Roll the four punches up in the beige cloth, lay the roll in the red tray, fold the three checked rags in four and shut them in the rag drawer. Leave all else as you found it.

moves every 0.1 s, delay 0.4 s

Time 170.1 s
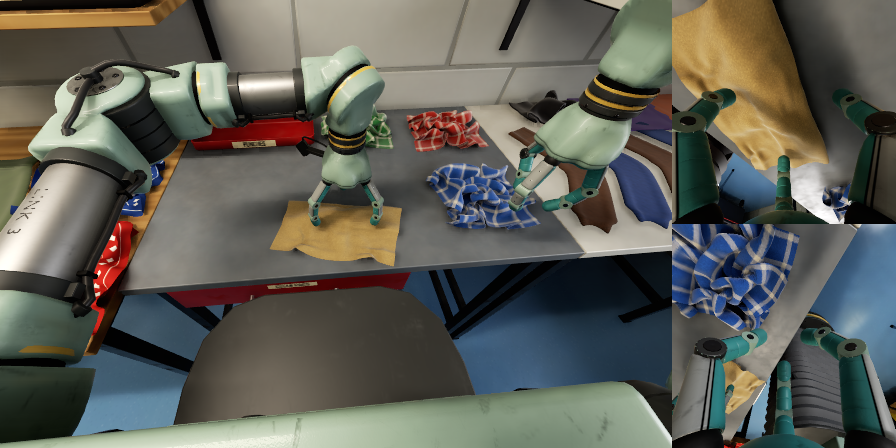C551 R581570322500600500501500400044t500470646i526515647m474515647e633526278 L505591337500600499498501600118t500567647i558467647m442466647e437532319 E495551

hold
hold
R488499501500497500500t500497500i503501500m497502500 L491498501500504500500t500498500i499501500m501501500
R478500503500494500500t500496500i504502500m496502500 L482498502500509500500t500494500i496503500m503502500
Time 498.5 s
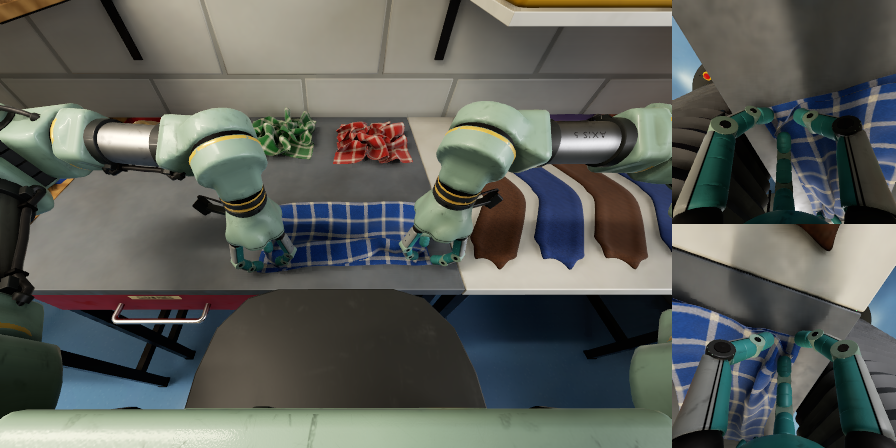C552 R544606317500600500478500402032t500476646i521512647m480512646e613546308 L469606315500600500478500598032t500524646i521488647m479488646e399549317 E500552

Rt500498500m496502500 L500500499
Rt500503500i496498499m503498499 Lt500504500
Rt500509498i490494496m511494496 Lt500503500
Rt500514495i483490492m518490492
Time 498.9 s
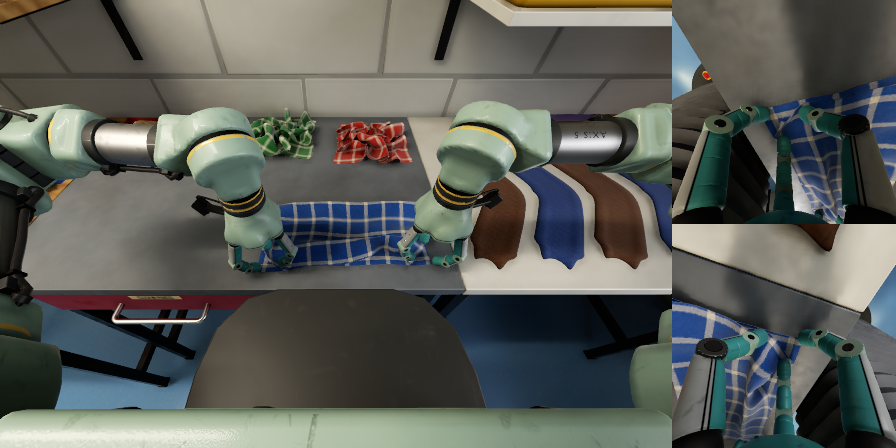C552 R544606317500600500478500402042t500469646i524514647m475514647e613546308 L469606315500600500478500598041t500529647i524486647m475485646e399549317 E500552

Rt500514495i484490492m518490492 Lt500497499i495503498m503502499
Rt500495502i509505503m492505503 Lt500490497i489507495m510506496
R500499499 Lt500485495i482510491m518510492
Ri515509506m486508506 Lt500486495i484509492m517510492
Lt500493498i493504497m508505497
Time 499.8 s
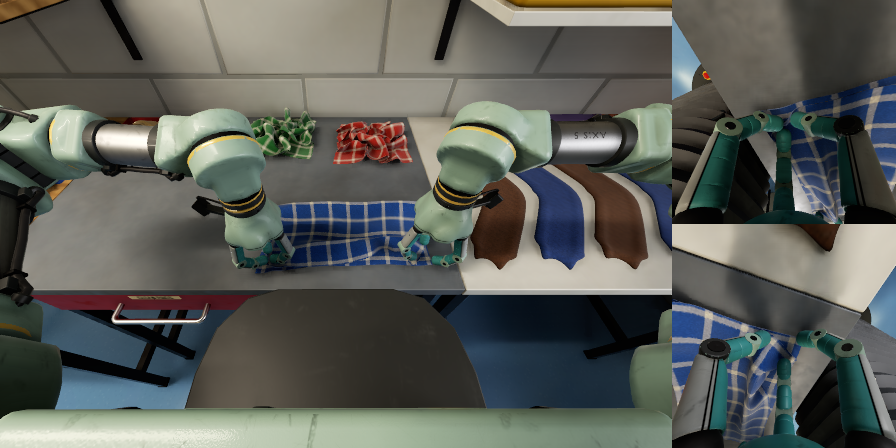C552 R544606317500600500478500402037t500473646i523513646m478513646e613546307 L469607315500600500478500598006t500515641i507496639m491495639e399549317 E500552

Lt500510503i514492504m487493504
Lt500507502
Ri499499500m499500500 Lt500505501m496498501
Rt500504499i494497498m505497498
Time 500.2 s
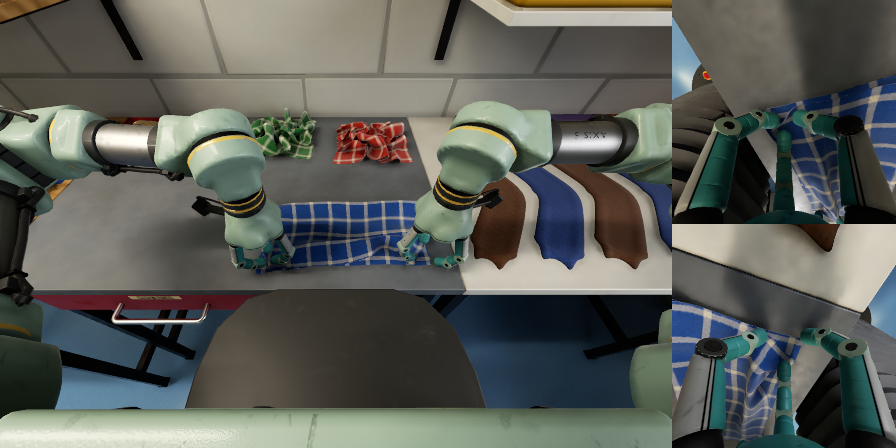C552 R544606317500600500478500402045t500469646i526515646m474515646e613546307 L469606315500600500478500598028t500524645i518490645m482489645e399549317 E500552

Rt500508498i490495497m509495497 Lm498498500
R500499499t500508498i490495497m510494497
Ri494497498m507496498 Lt500502501i501500500m497498501
R501495499t500501500i500499500m501500500 L499496499m497498501
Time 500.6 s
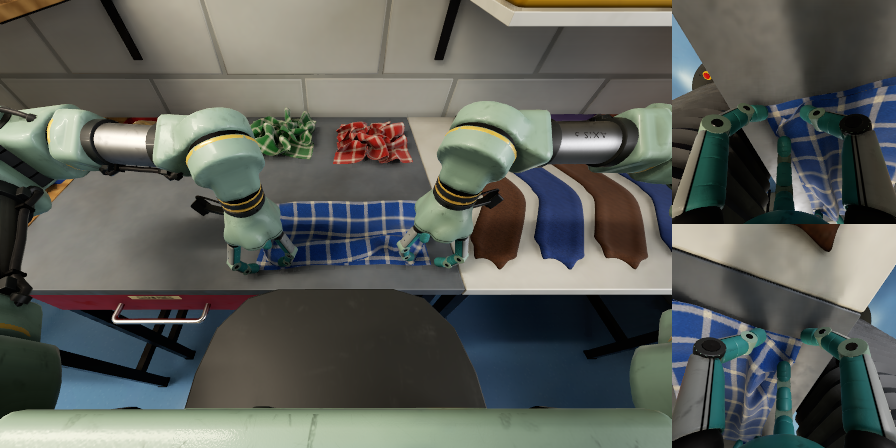C552 R544606317500600500478500402043t500469646i525514646m475514646e613546308 L469606315500600500478500598043t500531647i526485647m475486646e399549317 E500552

R502490499t500495501i507503502m494504502 L498491500i501499500m497498501
R503481500t500493502i510506503m490506503 L497482500t500502500
R504474500t500493502i509505503m491505503 L496474500t500500499i501499500m499500500
R505468501i506504501 L495468500t500499499m501501500
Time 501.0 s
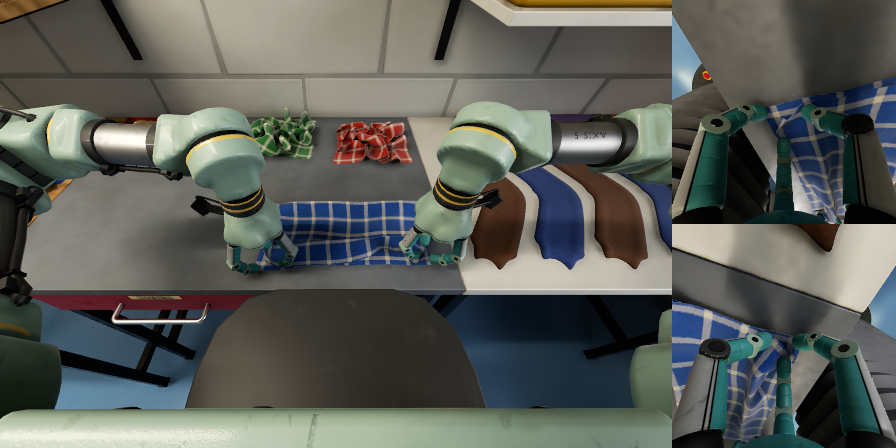C552 R544606317500600500478500402025t500477644i516510643m483509643e613546307 L469606315500600500478500598046t500532647i526485647m473485647e399549317 E500552

R505467501 L495466500
R503474501 L496474500
R502485500
hold
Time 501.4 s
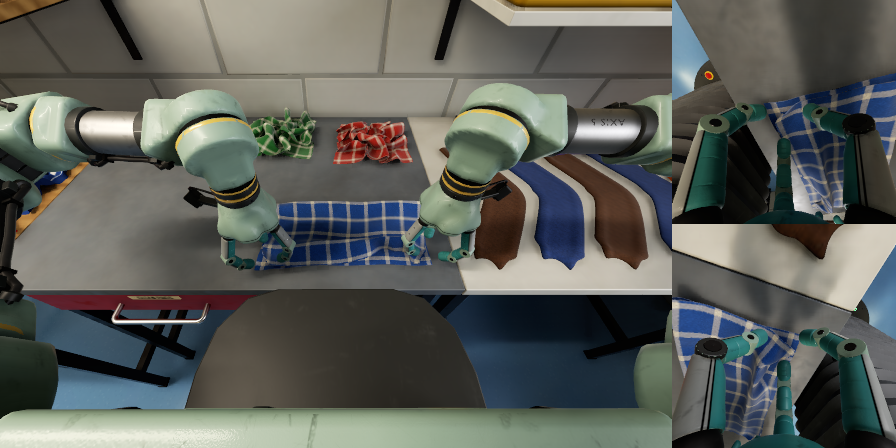C552 R546599317500600500478500402045t500469647i526515647m474515647e615542306 L468599315500600500478500598048t500532647i527484647m471484647e398544316 E500552

hold
hold
hold
R496500499t500502499i499499500m503499499 L500499507500498500500t500499500
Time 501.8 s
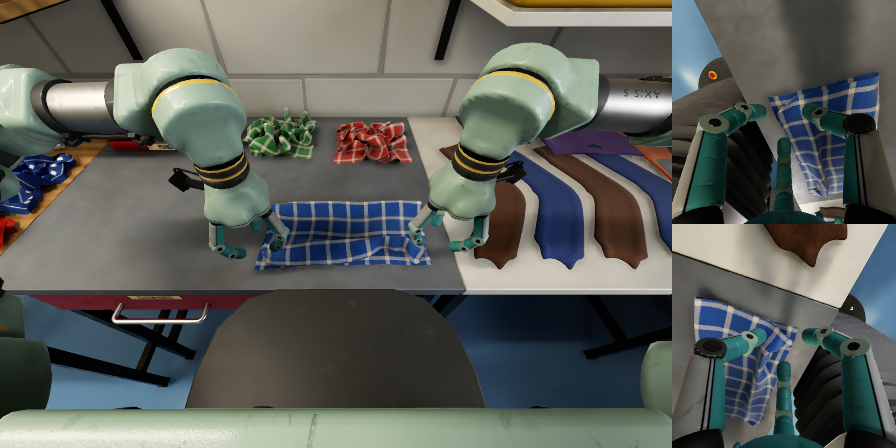C552 R547593318500600500478500402047t500469647i528516646m473515647e615538305 L467593315500600500478500598047t500532646i527484647m473484647e397540315 E500552

R492501499t500508498i492495498m510494497 L501499515500496500500
R489503499500499501500t500505500i496498500m504498500 L501499521500495500500
R488504499t500503501i497498501m503498501 L501499523500495500500i499501499m502501499
R489506499t500502501i498499501 L501499523500495501500i499501500m501500500
R490506499t500503499i497498499m504498499 L502499522500494501500
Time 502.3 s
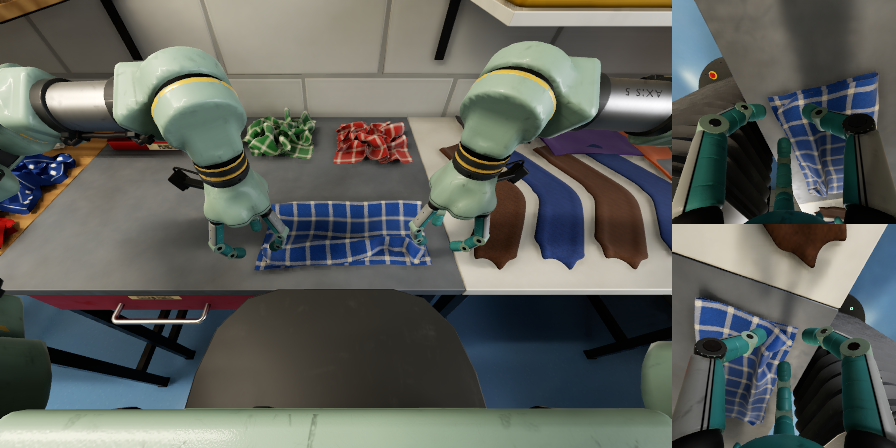C552 R546593318500600500478500402045t500470646i527516646m475515646e614538305 L467593316500600500477500597047t500532646i527484647m473484647e397540315 E500552

R491507499t500513495i485491493m516491492 L502499522500494500500
R492507499t500505500i496498500m504498500 L502499522500495500500m501501500
R493508499 L502499522501495500500t500499500
R494508498t500497502i502501502m498501502 L502500522501495500500
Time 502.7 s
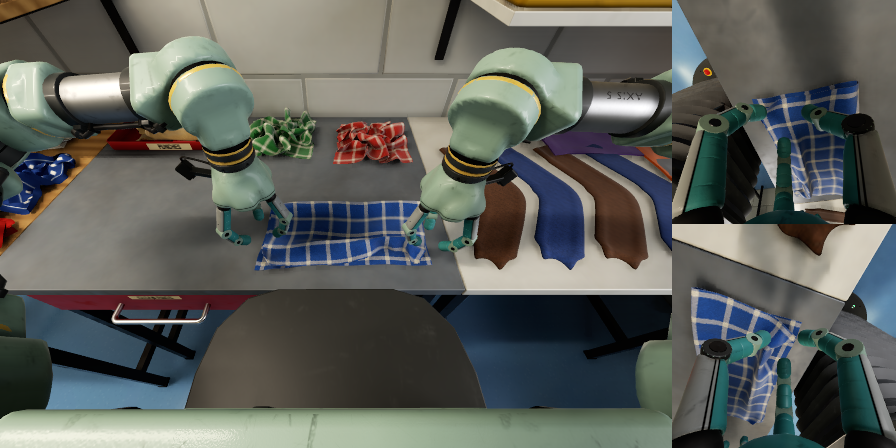C552 R543595318500600500479500402034t500475647i522513647m479512647e612539308 L467593324500600500472500596046t500531646i527485646m474485647e399540315 E500552

R495509498t500508497i490494495m511494495e495504504 L502501521501495500500
R495510498t500501500i499499500m501499500 L502504521500496500500
R495511499t500504499i496498499m504498499 L502506521500496500500
R496512499t500496502i505503503m493504503 L503508521500496500500
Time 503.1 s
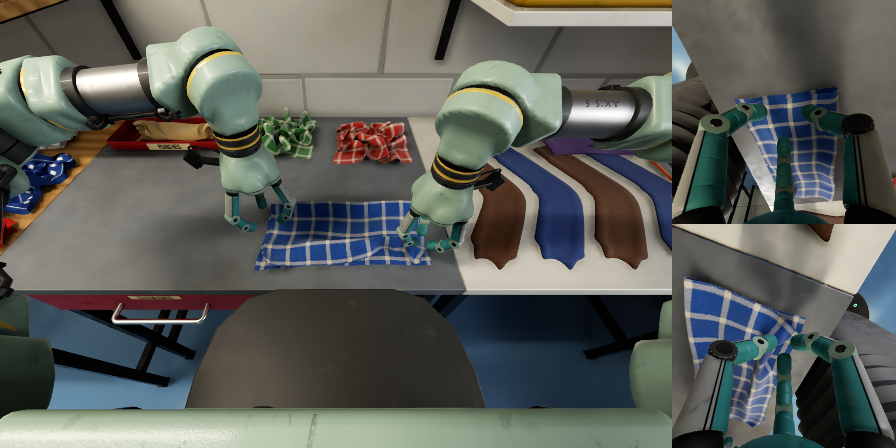C552 R540598318500600500479500402021t500481646i517510646m485509646e610541310 L468593332500600499466500594045t500531646i526485647m474485647e401540316 E500552

R497513499 L503509521501496500500
R498514499i504502502 L503510519501496500500
R499510499 L502507513
hold
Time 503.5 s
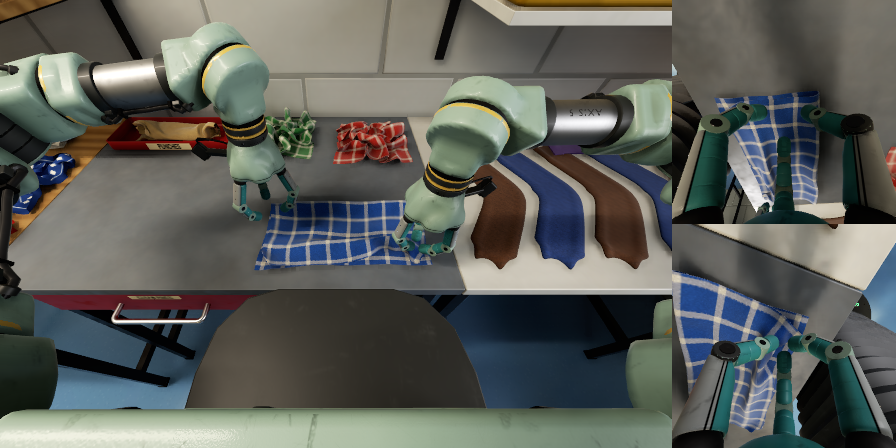C552 R538601318500600500479500402012t500485645i512507644m489506644e608543311 L469595339500600499461501592044t500530646i526485647m474485647e403541318 E500552

hold
hold
L500499499
hold
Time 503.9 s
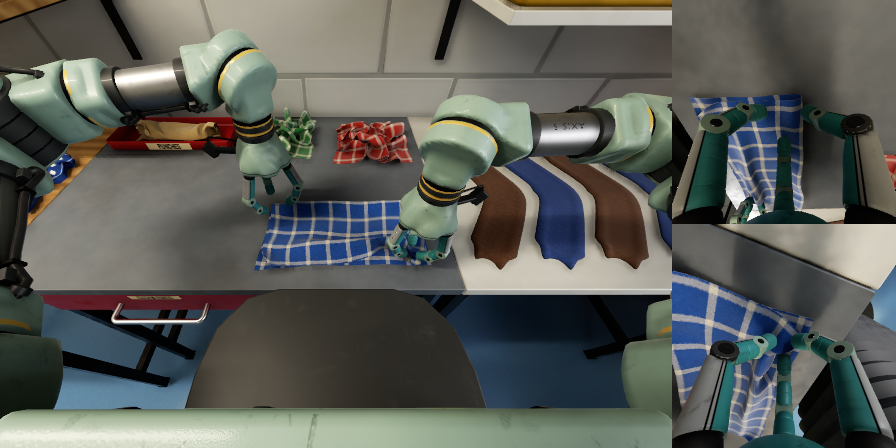C552 R538606318500600500479500402021t500482646i516509646m484509646e608545312 L470598345500600500457500590044t500530646i526485647m474485647e405542319 E500552

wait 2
R499500499t500496500i503502500m496502500
hold
R500501499
hold
Rt500496501i505503501m496502501
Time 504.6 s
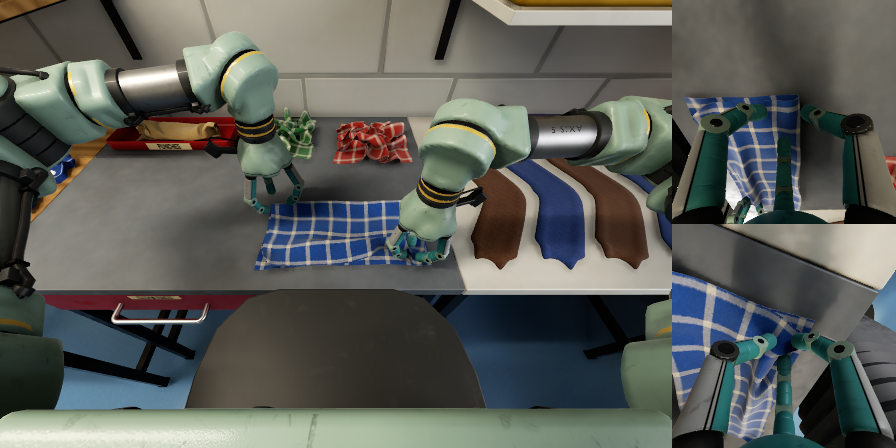C552 R538606318499600500479500402022t500481646i517509646m484510646e608545312 L470598345500600500457500590044t500530646i526485647m474485647e405542319 E500552

R501500498t500495500i507504501
R501500497t500490500i511506501m494503500
R502500497t500490500i510506501
R502500497t500489500i512507501m493504500
R503500497t500491500i512507501
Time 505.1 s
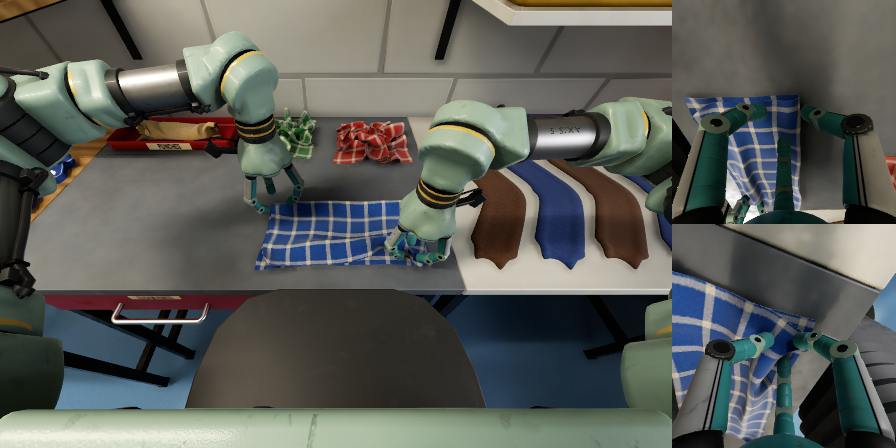C552 R538606318499600500479500402030t500477646i519511646m479512646e608546312 L470598345500600500457500590044t500530646i526485647m474485647e405542319 E500552

R503500497t500489500i514509500m493504500
R503500497t500491500i513508500m495503500
Rt500489500i514509500m492505500
R502500497m492504500
